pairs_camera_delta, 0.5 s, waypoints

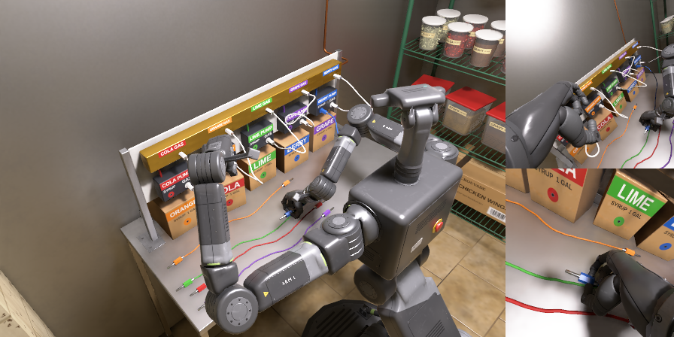R 147 181 1491, -15 84 52, -55 -51 66, 3, tips 18 33 106, 20 58 108, 6 45 63, -10 43 56, -22 41 51. L -53 -21 1037, 25 39 89, 17 89 -43, 18, tips 17 -24 106, 17 -70 108, 6 -43 74, -10 -40 66, -22 -39 59. Base. Camera 1103, -6 -76 -64

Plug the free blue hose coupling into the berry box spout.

R: position x=+13 y=-40 z=-27 rotation rx=-2.6 ry=+3.2 rz=+2.4 grip=-3 thumb thumb_x=+1 thumb_y=+15 thumb_z=-7 index index_x=+1 index_y=-16 index_z=-9 middle middle_x=+0 middle_y=+0 middle_z=+0 ring ring_x=+0 ring_y=+0 ring_z=+0 little little_x=+0 little_y=+0 little_z=+0 | L: position x=-1 y=+0 z=+1 grip=+1 thumb thumb_x=-1 thumb_y=+1 thumb_z=+0 index index_x=+0 index_y=+0 index_z=+0 middle middle_x=+0 middle_y=+0 middle_z=-1 ring ring_x=+0 ring_y=+0 ring_z=+0 little little_x=+0 little_y=+0 little_z=+0 | base forward=+0 left=+0 turn_left=+0.0
